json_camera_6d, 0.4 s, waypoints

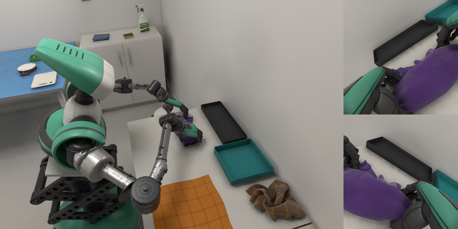R 82 121 1098, 1 67 74, 95 -23 20, 60, tips 16 16 126, 21 88 127, 4 95 125, -13 93 122, -28 94 107. L 29 20 1228, 9 87 48, -98 16 -11, 79, tips 15 -2 125, 21 -94 126, 4 -97 125, -13 -95 121, -27 -93 108. Base. Camera 802, -5 -78 -63
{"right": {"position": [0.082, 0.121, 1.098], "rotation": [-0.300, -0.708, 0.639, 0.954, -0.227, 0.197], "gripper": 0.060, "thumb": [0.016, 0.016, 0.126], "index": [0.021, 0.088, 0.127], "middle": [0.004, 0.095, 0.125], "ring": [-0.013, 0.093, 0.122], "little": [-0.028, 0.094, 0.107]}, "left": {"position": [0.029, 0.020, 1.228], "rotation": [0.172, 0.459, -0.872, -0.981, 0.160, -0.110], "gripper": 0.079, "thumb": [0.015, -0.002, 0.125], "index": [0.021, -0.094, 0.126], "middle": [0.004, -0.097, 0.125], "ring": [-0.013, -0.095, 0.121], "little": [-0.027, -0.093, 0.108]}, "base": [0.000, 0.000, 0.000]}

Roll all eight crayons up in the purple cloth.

{"right": {"position": [0.082, 0.121, 1.099], "rotation": [-0.300, -0.708, 0.639, 0.954, -0.225, 0.198], "gripper": 0.071, "thumb": [0.015, 0.002, 0.124], "index": [0.021, 0.092, 0.125], "middle": [0.004, 0.093, 0.125], "ring": [-0.013, 0.094, 0.122], "little": [-0.028, 0.094, 0.108]}, "left": {"position": [0.029, 0.020, 1.228], "rotation": [0.172, 0.459, -0.872, -0.981, 0.159, -0.110], "gripper": 0.054, "thumb": [0.016, -0.019, 0.125], "index": [0.020, -0.084, 0.127], "middle": [0.004, -0.091, 0.125], "ring": [-0.013, -0.090, 0.121], "little": [-0.028, -0.091, 0.108]}, "base": [0.000, 0.000, 0.000]}
